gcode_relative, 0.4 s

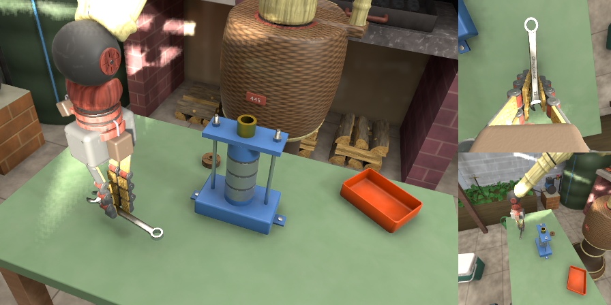R 753 -37 61, -1 0 -100, 99 -14 -1, 13. Camera 1091 317 547, -72 -31 -62, -44 89 6

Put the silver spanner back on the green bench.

G91 G1 X-2.0 Y-8.4 Z-33.6 A0.2 B-0.3 C0.8 S0.3
